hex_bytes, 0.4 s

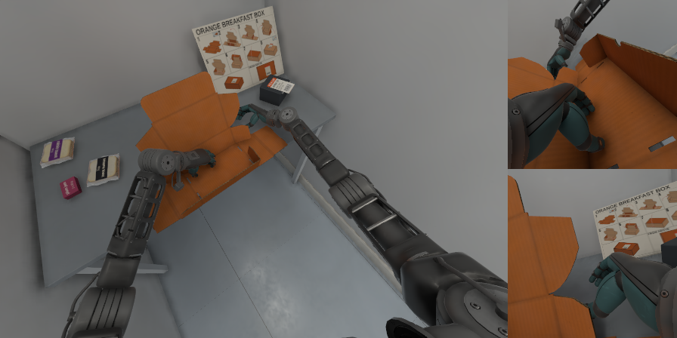R -64 584 567, -81 57 -16, -34 -23 91, 46, tips 15 16 125, 21 77 125, 4 77 126, -12 77 122. L -197 618 350, -11 98 14, -75 1 -66, 55, tips 14 -12 124, 21 -82 125, 4 -82 125, -13 -83 122. Base. Camera 1436, 0 87 50, 100 0 0

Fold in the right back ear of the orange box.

8C26037A79848CE8DD87B8008008008008008008008008008008008008008008008008008007268008008007F28067FD800800800800800800800800800
